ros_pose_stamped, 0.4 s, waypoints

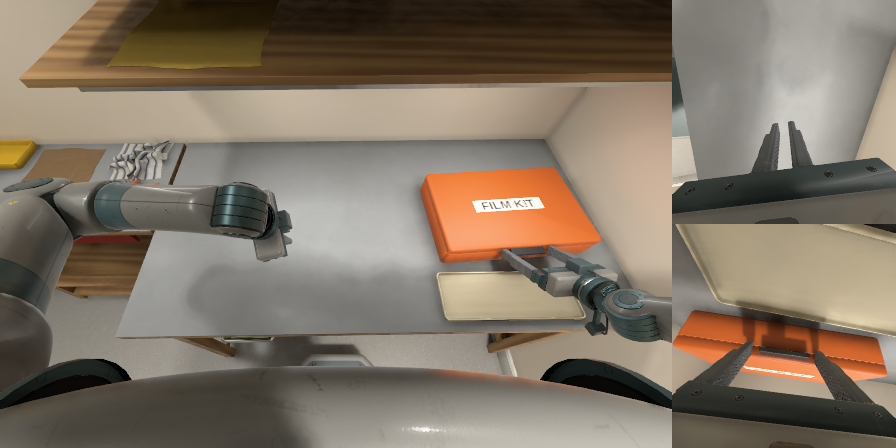R 443 -511 878, 77 5 -64, -7 100 -1, 115. L 449 121 959, 36 -7 -93, 91 25 33, 17. Base. Head 0 58. Camera 123 -2 1542, 53 0 -85, 0 -100 0
right_pose: {position: {x: 0.4430, y: -0.5114, z: 0.8775}, orientation: {x: -0.035, y: 0.904, z: 0.013, w: 0.425}}
right_gripper: {position: 0.1150}
left_pose: {position: {x: 0.4494, y: 0.1207, z: 0.9595}, orientation: {x: 0.608, y: 0.772, z: 0.083, w: 0.166}}
left_gripper: {position: 0.0168}
base: {forward: 0.0000, left: 0.0000, turn_left: 0.000}
head: {pan: 0.000, tilt: 1.014}

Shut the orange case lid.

right_pose: {position: {x: 0.4357, y: -0.5122, z: 0.8846}, orientation: {x: -0.035, y: 0.903, z: 0.013, w: 0.427}}
left_pose: {position: {x: 0.4494, y: 0.1206, z: 0.9594}, orientation: {x: 0.610, y: 0.771, z: 0.084, w: 0.166}}
left_gripper: {position: 0.0408}
base: {forward: 0.0000, left: -0.0002, turn_left: 0.000}
head: {pan: -0.003, tilt: 1.013}
